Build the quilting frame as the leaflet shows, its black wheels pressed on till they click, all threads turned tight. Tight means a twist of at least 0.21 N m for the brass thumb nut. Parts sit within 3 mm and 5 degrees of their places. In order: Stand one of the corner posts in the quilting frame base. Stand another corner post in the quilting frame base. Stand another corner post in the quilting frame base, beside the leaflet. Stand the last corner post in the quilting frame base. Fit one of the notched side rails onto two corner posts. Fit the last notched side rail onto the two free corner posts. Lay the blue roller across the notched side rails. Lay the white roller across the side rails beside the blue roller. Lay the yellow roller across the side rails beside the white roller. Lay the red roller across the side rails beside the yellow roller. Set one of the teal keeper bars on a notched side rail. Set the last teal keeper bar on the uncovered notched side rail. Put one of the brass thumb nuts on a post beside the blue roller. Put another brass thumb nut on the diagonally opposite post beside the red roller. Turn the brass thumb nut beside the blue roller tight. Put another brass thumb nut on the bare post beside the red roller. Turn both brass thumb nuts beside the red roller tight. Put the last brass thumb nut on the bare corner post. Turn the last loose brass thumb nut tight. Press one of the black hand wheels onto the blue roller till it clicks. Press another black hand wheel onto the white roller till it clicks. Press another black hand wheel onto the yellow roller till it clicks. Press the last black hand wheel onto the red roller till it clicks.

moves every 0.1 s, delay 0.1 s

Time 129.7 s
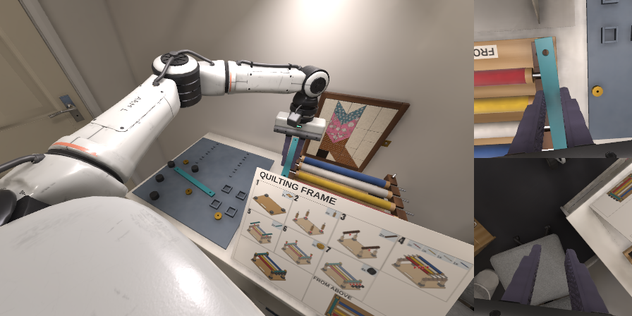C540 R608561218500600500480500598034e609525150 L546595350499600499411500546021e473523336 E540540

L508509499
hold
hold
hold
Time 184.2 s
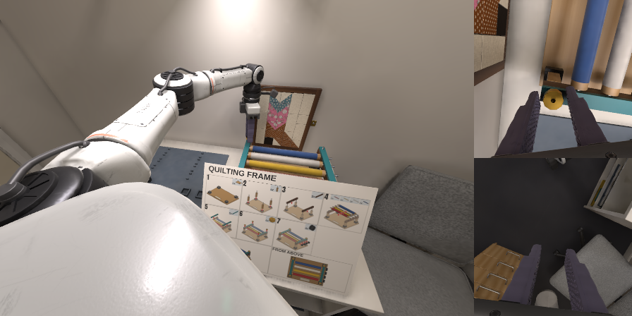C540 R605560202500600500494500600034e596525134 L513601403500600500524500403037e462533348 E549540

hold
L500500500500500500463
hold
hold
hold
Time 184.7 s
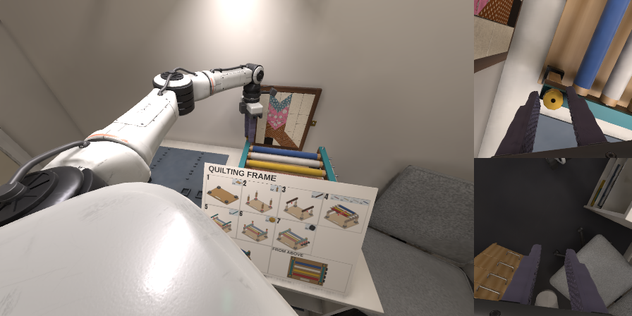C540 R605560202500600500494500600034e596525134 L513601403500600500528500404036e462533348 E549540

hold
hold
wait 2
L500500500500522500500e499496499
L500500500500544500500
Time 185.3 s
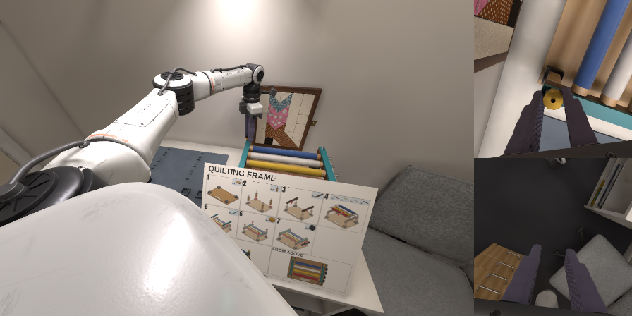C540 R605560202500600500494500600034e596525134 L513601403500600500516500401026e462532348 E549540

L500500500500553500500
L500500500500553500500
L500500500500553500500
L500500500500553500500e500499500
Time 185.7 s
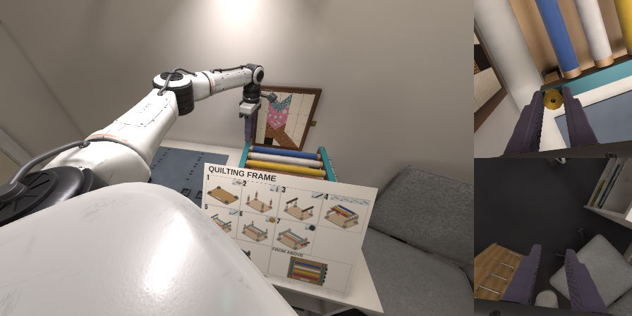C540 R605561202500600500494500600034e596525134 L513601403500600500441500420026e462533348 E549540

L500500500500553500500
L500500500500553500500
L500500501500554500500
L500500500500554500500e500498500
